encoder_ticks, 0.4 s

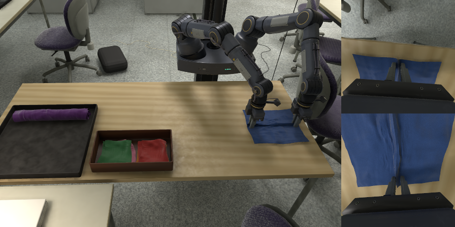R joints -32 84 -8 44 -11 63 -56, 574 116 13, 0 0 -100, 100 3 0, 12. L joints 19 56 5 72 -31 51 -85, 568 336 13, 0 0 -100, 100 2 0, 13. Torso joints 475. Base. Camera 1501 -313 927, -74 2 -67, 2 100 1
1687,3004,1957,2546,1926,2762,1415,12,2261,2680,2107,2870,1695,2624,1080,13,475,0,0,2048

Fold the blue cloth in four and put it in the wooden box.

1688,3005,1957,2546,1925,2761,1415,0,2262,2680,2107,2871,1695,2622,1079,0,474,0,0,2048
